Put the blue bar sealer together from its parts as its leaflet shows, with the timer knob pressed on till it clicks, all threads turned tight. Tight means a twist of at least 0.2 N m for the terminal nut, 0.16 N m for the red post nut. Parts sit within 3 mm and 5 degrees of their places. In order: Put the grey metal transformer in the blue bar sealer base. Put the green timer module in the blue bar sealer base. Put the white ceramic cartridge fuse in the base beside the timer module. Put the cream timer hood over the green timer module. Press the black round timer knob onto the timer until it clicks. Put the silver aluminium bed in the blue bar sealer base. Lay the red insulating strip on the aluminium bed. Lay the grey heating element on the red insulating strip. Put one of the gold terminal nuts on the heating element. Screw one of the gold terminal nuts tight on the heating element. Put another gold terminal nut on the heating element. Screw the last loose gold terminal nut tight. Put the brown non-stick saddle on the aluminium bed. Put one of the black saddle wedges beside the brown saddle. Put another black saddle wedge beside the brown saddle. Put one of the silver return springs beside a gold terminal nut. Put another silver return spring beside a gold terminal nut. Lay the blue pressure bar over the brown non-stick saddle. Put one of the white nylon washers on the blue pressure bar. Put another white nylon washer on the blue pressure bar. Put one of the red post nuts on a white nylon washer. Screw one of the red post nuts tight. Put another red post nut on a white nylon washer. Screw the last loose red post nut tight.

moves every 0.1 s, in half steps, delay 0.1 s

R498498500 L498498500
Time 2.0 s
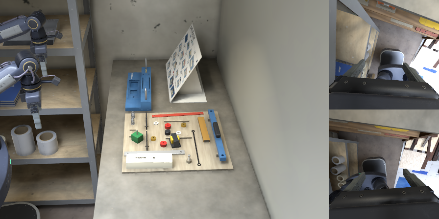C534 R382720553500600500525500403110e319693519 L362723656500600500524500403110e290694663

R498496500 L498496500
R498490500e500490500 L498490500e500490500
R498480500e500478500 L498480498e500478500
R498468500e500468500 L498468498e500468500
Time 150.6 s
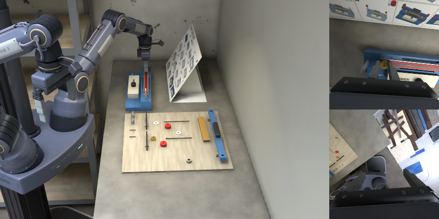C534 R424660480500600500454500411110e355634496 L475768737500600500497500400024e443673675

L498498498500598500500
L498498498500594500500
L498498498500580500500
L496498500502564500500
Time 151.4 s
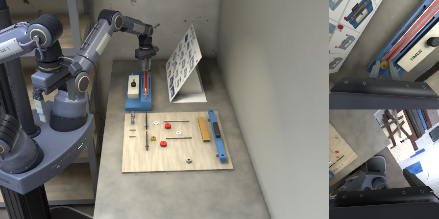C534 R424660480500600500454500411110e355634496 L475768736500600500419500441024e438673678

L498498498500526500500
L498498498500552500500
L498498500500562500500
L498498500500558500500
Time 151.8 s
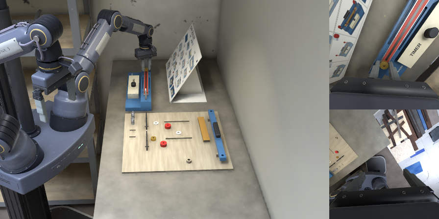C534 R424660480500600500454500411110e355634496 L475768736500600500408500462024e438673678

L498498500500536498500
hold
hold
L498498498
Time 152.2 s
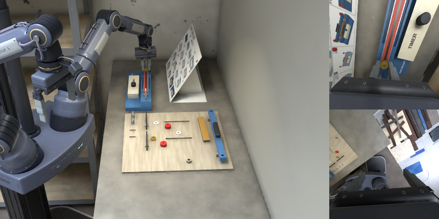C534 R424660480500600500454500411110e355634496 L475768737500600500402500483023e436673679

L498498498502500500510
L498498498502500500509
hold
hold
hold
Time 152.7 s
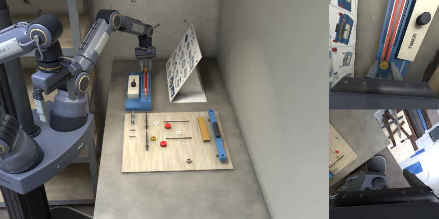C534 R424660480500600500454500411110e355634496 L475768736500600500401500483033e436673679

hold
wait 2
L498498500500500500480
hold
hold
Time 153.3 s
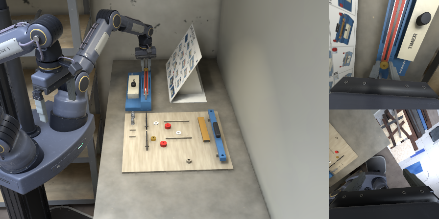C534 R424660480500600500454500411110e355634496 L475768737500600500401500483023e436673679

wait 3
L498498498500504500500
L498498498500508500500
L498498498500508500500
L498498498500508500500
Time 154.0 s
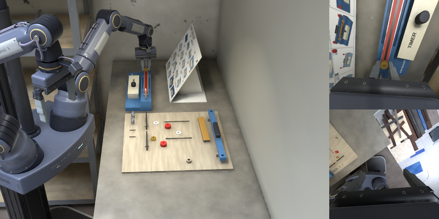C534 R424660481500600500454500411110e355634496 L475768737500600500401500487023e436673679

L498498498500508500500
L498498498500510500500
L498498500500512500500
L498498500500510500500
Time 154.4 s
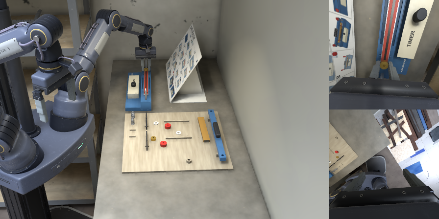C534 R424660480500600500454500411110e355634496 L475768736500600500400500492023e436673679

L498498500500508500500
L498498500500506500500
L498498498500506498500
L498498498500506498500
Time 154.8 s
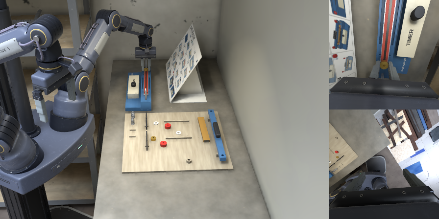C534 R424660480500600500454500411110e355634496 L475768737500600500400500496022e436673679

L498498498500506500500
L498498498500500500500
hold
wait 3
L498498498500512500500
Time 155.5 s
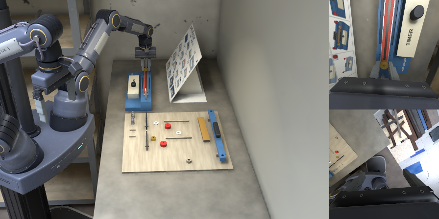C534 R424660480500600500454500411110e355634496 L475768736500600500400500498022e436673679

L498498498500522500500
L498498500500520500500
hold
hold
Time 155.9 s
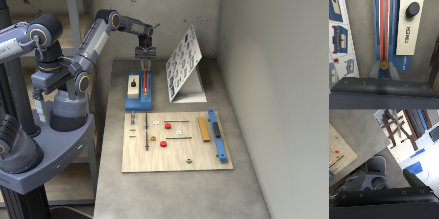C534 R424660480500600500454500411110e355634496 L475768736500600500400500507023e435673680

L498498500500502500510
L498498500500502500508
hold
hold
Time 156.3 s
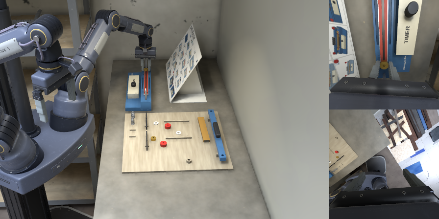C534 R424660480500600500454500411110e355634496 L475768737500600500400500508031e435673680

hold
hold
hold
hold
L499474492
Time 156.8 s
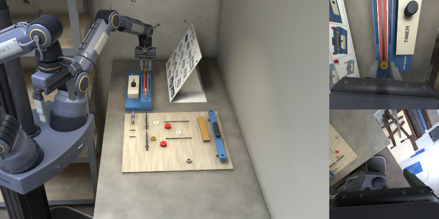C534 R424660480500600500454500411110e355634496 L475768737500600500400500508031e435673680

L503452482502498498500
L512452449502490498500
L520470412500480500500
L528486388498468500500
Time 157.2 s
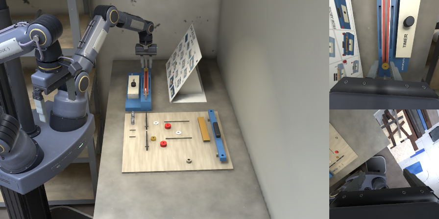C534 R424660480500600500454500411110e355634496 L477761729501600500400501504031e434667676

L529500380498458500505
L527508374500452500500
L525508374500452500500
L523506376500450500500
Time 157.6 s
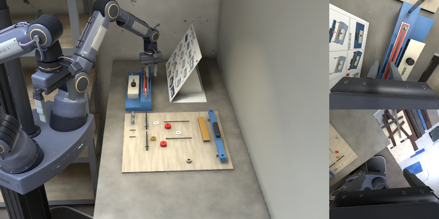C534 R424660480500600500454500411110e355634496 L484761704501600501404501473033e437655664

L521506374498450500500
L517506374498450500500
L515508371498448500500
L511508373500448500500
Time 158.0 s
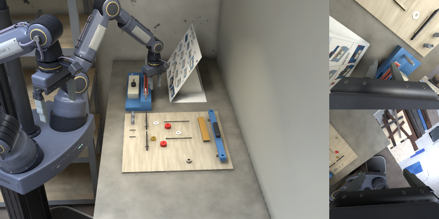C534 R424660480500600500454500411110e355634496 L489763677501600500420501440036e439649654

L507508375500450500500
L503506373500450500500
L499506372498450500500
L493508374498450500500
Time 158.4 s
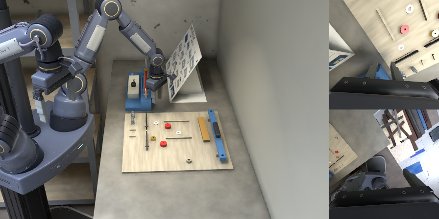C534 R424660480500600500454500411110e355634496 L491765650500600501446501416036e441646645

L489508372498448500500
L487508373500448500500
L485508377500452500500
L483508381498460500500
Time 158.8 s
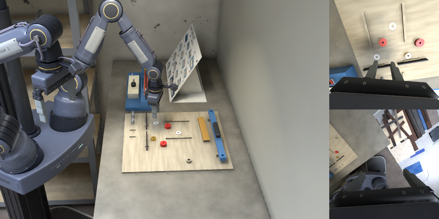C534 R424660480500600500454500411110e355634496 L489767623500600501480501402036e445644635

L484510391498470500500
L490520425500482500500
L493528458500492500500
L497520486
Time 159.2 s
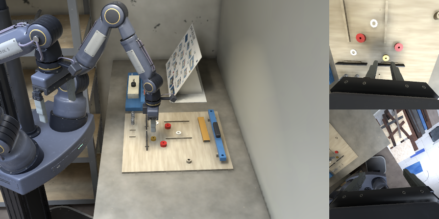C534 R424660480500600500454500411110e355634496 L487771604500600501499501400036e450645623

hold
hold
L498498500
L498502500
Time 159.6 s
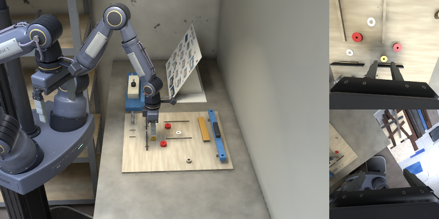C534 R424660480500600500454500411110e355634496 L487773603500600501500501400036e453646621

L498518500
L498534502
L498540502
L498534502
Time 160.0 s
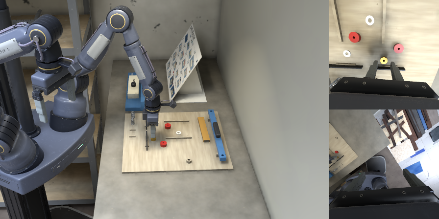C534 R424660480500600500454500411110e355634496 L487778603500600501500501400036e456648619

L498528500
L498524500
L498514500
L500504502
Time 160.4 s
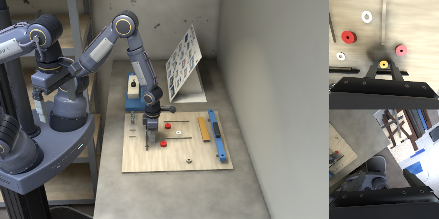C534 R424660480500600500454500411110e355634496 L487784603500600501500501400036e461652617

hold
hold
L498500500500500500479
hold
hold
